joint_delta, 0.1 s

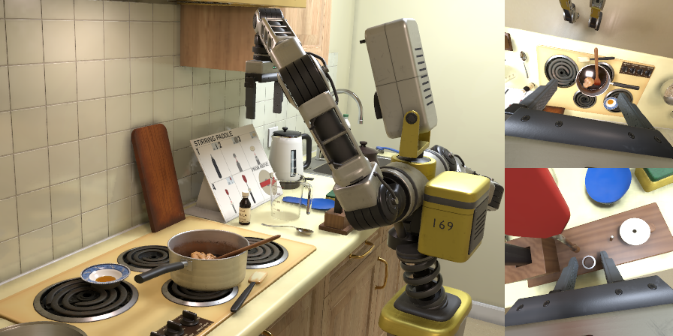R joints 137 123 -138 117 -116 61 4, 364 -480 29, 57 0 -82, 0 -100 0, 42. L joints 157 23 -120 76 -34 108 -135, 368 142 453, 0 0 -100, 0 100 0, 110. Torso joints 468. Base. Camera -375 1341 673, 52 -81 -25, -83 -55 4

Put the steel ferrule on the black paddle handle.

R499500495498497494500500 B500500500
